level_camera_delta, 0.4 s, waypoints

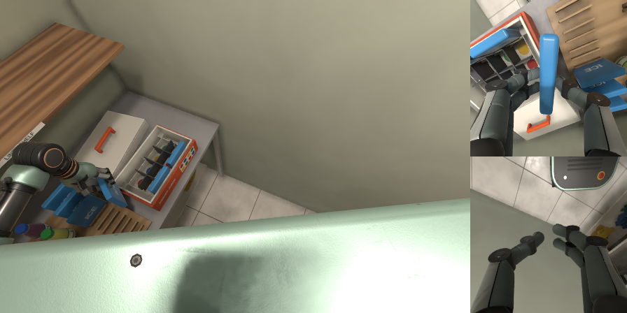R 225 832 92, -2 99 15, -99 0 -10, 12, tips 0 -15 146, 12 14 147, -12 14 147. L -453 665 216, 4 100 2, -80 4 -60, 15, tips 0 15 145, 12 -17 146, -12 -17 146. Base. Camera 1686, 0 90 44, 100 0 0

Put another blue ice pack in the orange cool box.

R500500500500500500501t500500500i500500500m500500500 L536493529502444500485t500470483i500527488m500526488 B500500500
